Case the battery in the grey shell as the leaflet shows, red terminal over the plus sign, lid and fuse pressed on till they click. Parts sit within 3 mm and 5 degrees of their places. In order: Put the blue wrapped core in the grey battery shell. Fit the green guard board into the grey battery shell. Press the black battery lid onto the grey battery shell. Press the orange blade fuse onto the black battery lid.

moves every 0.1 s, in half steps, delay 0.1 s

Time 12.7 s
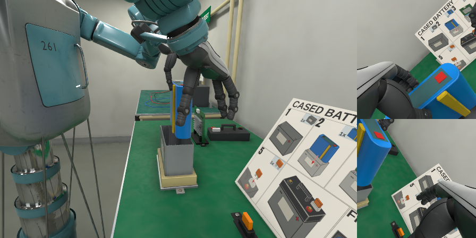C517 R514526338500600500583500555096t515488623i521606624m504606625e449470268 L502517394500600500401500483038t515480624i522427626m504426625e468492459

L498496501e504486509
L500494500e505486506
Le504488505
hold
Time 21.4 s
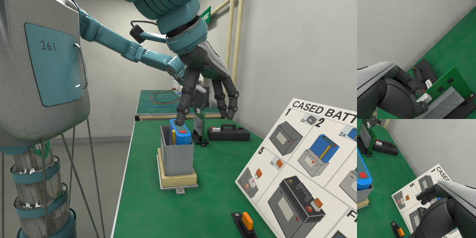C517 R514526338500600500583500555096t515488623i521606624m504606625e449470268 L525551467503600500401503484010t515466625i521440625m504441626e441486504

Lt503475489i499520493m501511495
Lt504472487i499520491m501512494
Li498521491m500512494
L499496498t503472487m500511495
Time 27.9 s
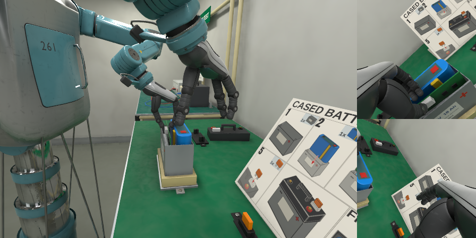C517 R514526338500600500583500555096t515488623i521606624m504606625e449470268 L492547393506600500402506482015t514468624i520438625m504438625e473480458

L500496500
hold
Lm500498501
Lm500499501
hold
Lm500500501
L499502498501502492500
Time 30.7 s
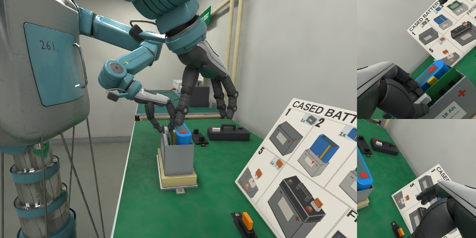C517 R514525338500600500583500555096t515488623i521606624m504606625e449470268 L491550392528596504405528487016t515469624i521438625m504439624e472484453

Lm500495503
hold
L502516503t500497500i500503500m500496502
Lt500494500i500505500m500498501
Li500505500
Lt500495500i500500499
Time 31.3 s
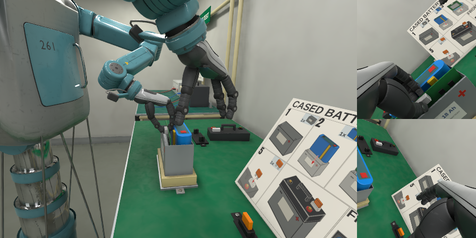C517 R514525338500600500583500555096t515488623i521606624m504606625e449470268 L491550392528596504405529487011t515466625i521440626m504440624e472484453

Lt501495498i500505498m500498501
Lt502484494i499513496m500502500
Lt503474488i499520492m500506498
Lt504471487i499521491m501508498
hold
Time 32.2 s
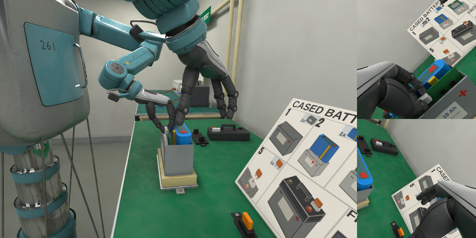C517 R514525338500600500583500555096t515488623i521606624m504606625e449470268 L491550393528596504405528487006t516463624i527443625m504441623e472484453

L501514502
hold
Lt503471486i492520490
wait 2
L498508501t504470486i489521490
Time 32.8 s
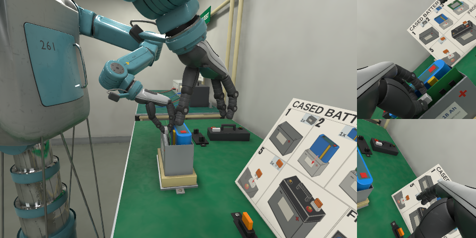C517 R514525338500600500583500555096t515488623i521606624m504606625e449470268 L492550392528596504405528487006t516464624i530443625m504442622e472484453

L498502501
L501496502
L500490503
L500484503
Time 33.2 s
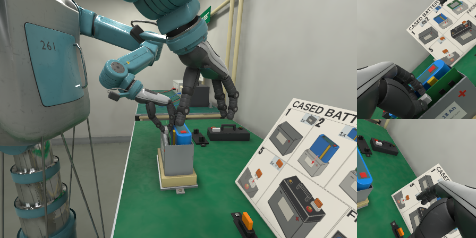C517 R514526338500600500583500555096t515488623i521606624m504606625e449470268 L491550392527596504405527487006t515463624i526442625m504441623e472484453

L501482502500502503500
L503476500499500508500t506471486i494522489m501507497
L503472500498500514500
L504472502498500517500e505472516
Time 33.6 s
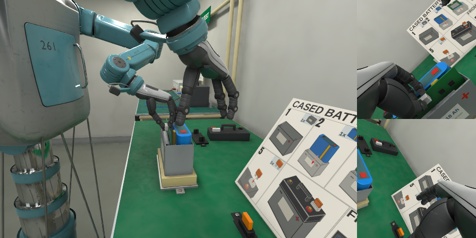C517 R514526338500600500583500555096t515488623i521606624m504606625e449470268 L492546393524597503404524487007t515463624i524442625m504441623e473482455

L504470502498500517500i499520491e505470516
L503468500498500517500e502474516
L503470500497500515500e501478517
L503474500497500515500i493521489e501480514
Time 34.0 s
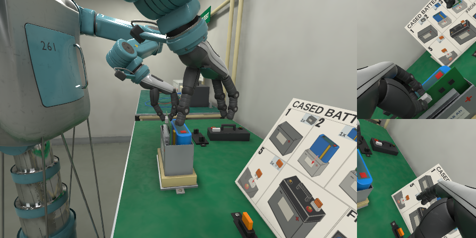C517 R514526338500600500583500555096t515488623i521606624m504606625e449470268 L492540393512599502402512487006t518464624i526443625m505442623e473476458

L502478499498502514500t502470486i492522489m500505498
L502486499499502508500
Li497520491
Li499518492
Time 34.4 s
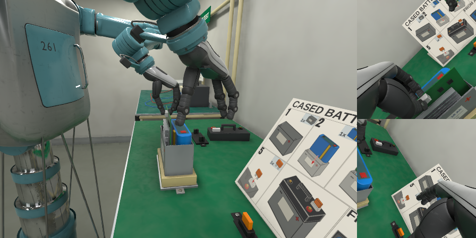C517 R514526338500600500583500555096t515488623i521606624m504606625e449470268 L492536393503600500401503487006t515464624i520443625m505442623e473473461

Li502517493
Li504516494
hold
L499490498i499519491
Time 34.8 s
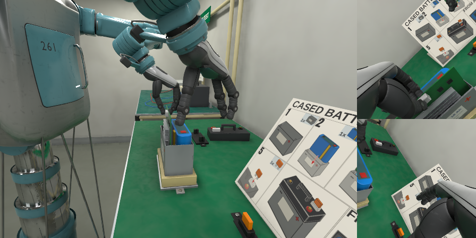C517 R514526338500600500583500555096t515488623i521606624m504606625e449470268 L492536393503600500401503487006t516463624i521442625m505442623e473473461

L499476498
L500464500
L500460500
L500460500
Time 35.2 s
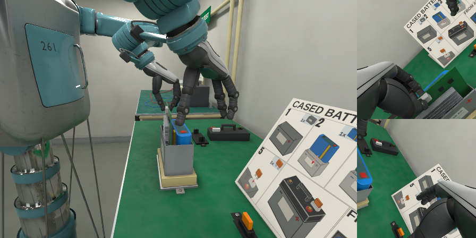C517 R514526338500600500583500555096t515488623i521606624m504606625e449470268 L492532393503600500401503487006t517463624i523443625m505441623e474471461

L500458500
L500460500
L500462500e500472497
L502470499503498500500t502471486i497520491m500507497
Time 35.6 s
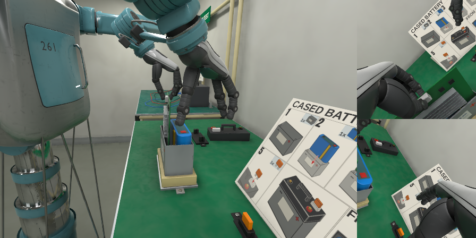C517 R514526338500600500583500555096t515488623i521606624m504606625e449470268 L492523393503600500401503487006t517463624i523443625m505441624e474467462

L505484496503494500500
L505494496503494500500
hold
hold
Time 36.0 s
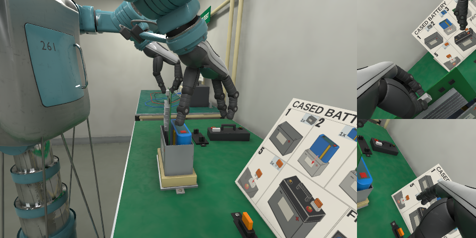C517 R514526338500600500583500555096t515488623i521606624m504606625e449470268 L493520392502600502401503484006t516463624i523443625m505441624e474464460

hold
L500500500500498497500
L498500501502496496500
L500500503502494496500
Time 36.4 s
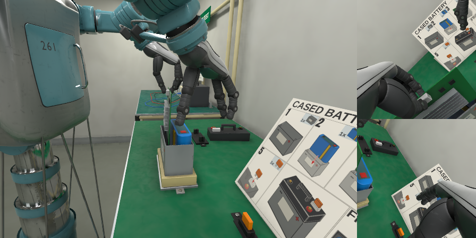C517 R514526338500600500583500555096t515488623i521606624m504606625e449470268 L493520392503600502401503484006t516463624i523443625m505441624e474464459

L500500503502494496500
L498500501502496496500
L498498501502496496500
hold
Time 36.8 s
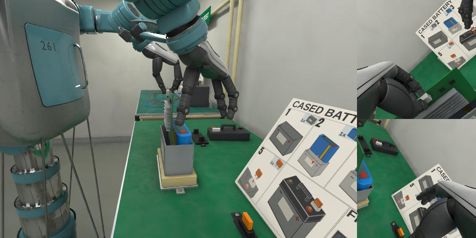C517 R514526338500600500583500555096t515488623i521606624m504606625e449470268 L493520393506600504402507480006t516463624i523443625m505441624e475464458

hold
hold
L500502500
L500504500498498501500e500492497
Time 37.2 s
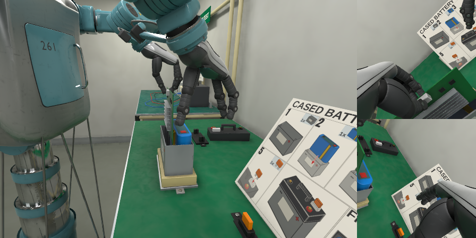C517 R514526338500600500583500555096t515488623i521606624m504606625e449470268 L493520393507600504403508479006t516463624i523443625m505441624e475464457

L498506501e500486497
L500508500e500486497
L500508500m500508496e500492493
L500508500e500498493
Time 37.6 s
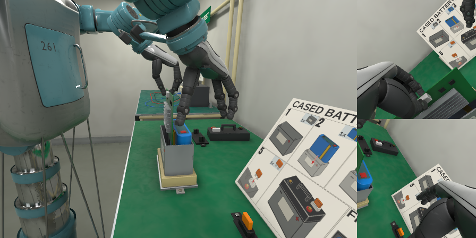C517 R514526338500600500583500555096t515488623i521606624m504606625e449470268 L493521393506600504403507478006t516463624i523443625m505441624e475462457

L499506498
hold
L498500501
hold
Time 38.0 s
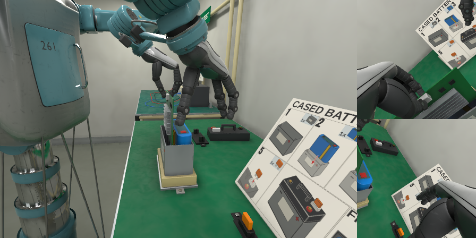C517 R514526338500600500583500555096t515488623i521606624m504606625e449470268 L493523393506600504403507478006t516463624i523443625m505441624e475462456

hold
hold
L500518500500498500500
L500538500
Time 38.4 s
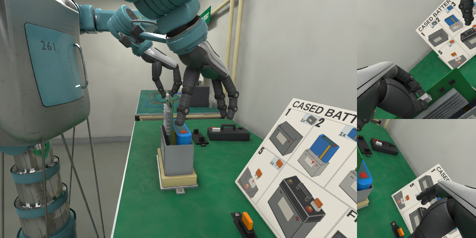C517 R514526338500600500583500555096t515488623i521606624m504606625e449470268 L492523393506600504403507478006t516463624i523443625m505441624e475462457

L500554500
L500558500
L500562500e498532491
L500560500500500500500e498530491
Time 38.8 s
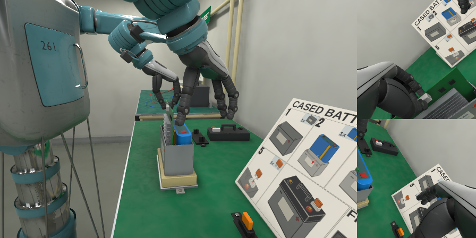C517 R514526338500600500583500555096t515488623i521606624m504606625e449470268 L493533393506600504403507477006t516463624i523443625m505441624e475469456

L500552500e498526494
L500540500
L500528500i497519492m500509496
L500520500t502478491i497514494m500507497
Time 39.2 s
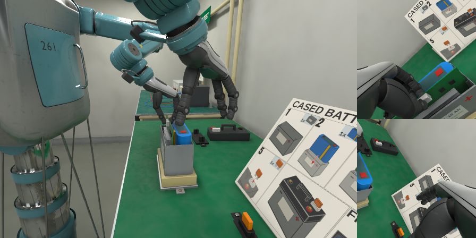C517 R514526338500600500583500555096t515488623i521606624m504606625e449470268 L493545393506600504403507477006t516463624i523443625m505441624e474474454

L500510500t500492498i498505498m500502499
Lt500501500i499500500m500499500
Lt500501500i501499500
Lt500501499i501498500m500498500
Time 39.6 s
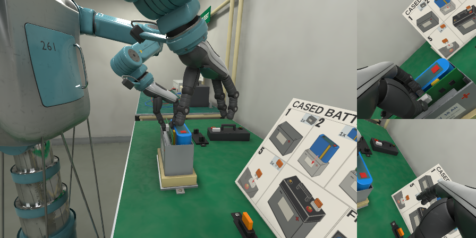C517 R514526338500600500583500555096t515488623i521606624m504606625e449470268 L493548393506600504403507477009t516465625i522442625m504440624e474476454

L500498500t500501499i501498499m500497500
Lt500503500i500497500m500498501
Li499497500
hold
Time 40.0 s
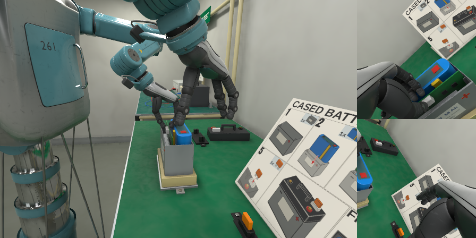C517 R514526338500600500583500555096t515488623i521606624m504606625e449470268 L493547393506600504403507477012t516467624i523440625m504439624e474476454

Lm500499501
L500498500
Li500498501
L500496500m500498500
Li500500501m499500500
